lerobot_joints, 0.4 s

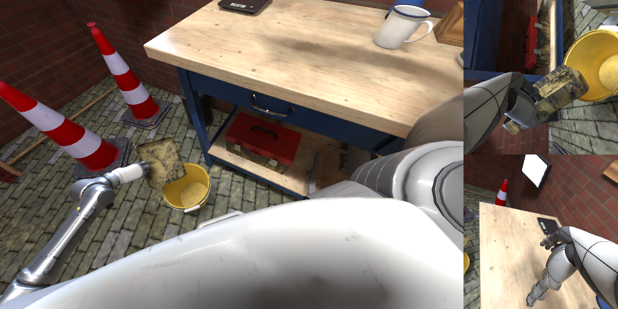R joints 102 88 -51 105 -83 98 -137, 481 -291 1087, 0 0 -100, 100 0 0, 104, tips 9 -10 133, 25 112 135, 7 113 135, -11 113 131. L joints 0 47 -26 114 57 -35 -74, 549 282 466, 66 1 -75, -6 100 -4, 0, tips 16 -38 133, 24 -53 134, 7 -54 135, -12 -56 132. Torso joints 457. Camera 117 -21 1139, 48 -16 -86, -31 -95 0
{"right_j1.pos": 101.7, "right_j2.pos": 88.4, "right_j3.pos": -50.6, "right_j4.pos": 105.1, "right_j5.pos": -82.7, "right_j6.pos": 98.4, "right_j7.pos": -136.6, "right_grip.pos": 100, "right_thumb_x.pos": 8.8, "right_thumb_y.pos": -9.9, "right_thumb_z.pos": 133.1, "right_index_x.pos": 24.9, "right_index_y.pos": 112.2, "right_index_z.pos": 134.9, "right_middle_x.pos": 6.5, "right_middle_y.pos": 112.7, "right_middle_z.pos": 135.4, "right_ring_x.pos": -11.4, "right_ring_y.pos": 113.1, "right_ring_z.pos": 131.4, "left_j1.pos": 0.2, "left_j2.pos": 47.1, "left_j3.pos": -26.4, "left_j4.pos": 113.9, "left_j5.pos": 57.4, "left_j6.pos": -35.2, "left_j7.pos": -73.9, "left_grip.pos": 0, "left_thumb_x.pos": 16.5, "left_thumb_y.pos": -37.7, "left_thumb_z.pos": 133.5, "left_index_x.pos": 24.3, "left_index_y.pos": -53.4, "left_index_z.pos": 134.1, "left_middle_x.pos": 6.9, "left_middle_y.pos": -53.5, "left_middle_z.pos": 135.3, "left_ring_x.pos": -11.6, "left_ring_y.pos": -56.4, "left_ring_z.pos": 132.2, "t1.pos": 456.7}

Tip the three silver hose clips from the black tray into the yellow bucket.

{"right_j1.pos": 101.7, "right_j2.pos": 88.4, "right_j3.pos": -50.6, "right_j4.pos": 105.1, "right_j5.pos": -82.7, "right_j6.pos": 98.4, "right_j7.pos": -136.6, "right_grip.pos": 100, "right_thumb_x.pos": 8.8, "right_thumb_y.pos": -9.9, "right_thumb_z.pos": 133.1, "right_index_x.pos": 24.9, "right_index_y.pos": 112.2, "right_index_z.pos": 134.9, "right_middle_x.pos": 6.5, "right_middle_y.pos": 112.7, "right_middle_z.pos": 135.4, "right_ring_x.pos": -11.4, "right_ring_y.pos": 113.0, "right_ring_z.pos": 131.4, "left_j1.pos": -6.5, "left_j2.pos": 38.3, "left_j3.pos": -27.4, "left_j4.pos": 114.6, "left_j5.pos": 35.9, "left_j6.pos": -27.3, "left_j7.pos": -81.0, "left_grip.pos": 0, "left_thumb_x.pos": 11.5, "left_thumb_y.pos": -54.7, "left_thumb_z.pos": 127.5, "left_index_x.pos": 22.9, "left_index_y.pos": -47.1, "left_index_z.pos": 131.4, "left_middle_x.pos": 5.9, "left_middle_y.pos": -45.6, "left_middle_z.pos": 130.3, "left_ring_x.pos": -11.4, "left_ring_y.pos": -51.4, "left_ring_z.pos": 129.9, "t1.pos": 456.8}
